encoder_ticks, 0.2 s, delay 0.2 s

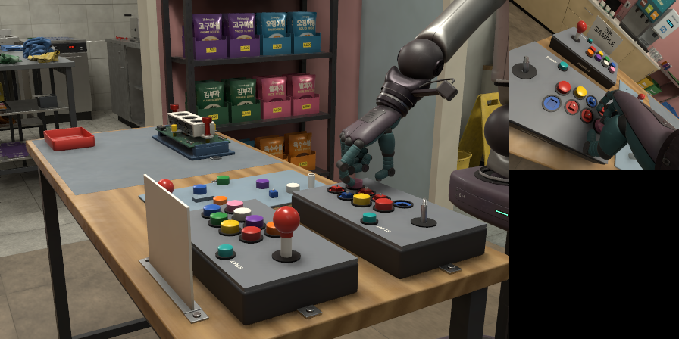R joints 15 4 29 117 -21 23 28, 489 97 56, 1 0 -100, 100 6 1, 24, tips 17 23 107, 15 81 112, 7 43 74, -10 40 66, -21 39 60. Torso joints 505. Camera 1039 921 363, -36 -89 -28, -92 38 -1
2216,2097,2380,3383,1804,2312,2362,24,17,23,107,15,81,112,7,43,74,-10,40,66,-21,39,60,505

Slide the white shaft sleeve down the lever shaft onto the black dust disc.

2302,2092,2302,3383,1844,2310,2316,19,17,23,106,17,71,108,7,43,74,-10,40,66,-21,39,59,505
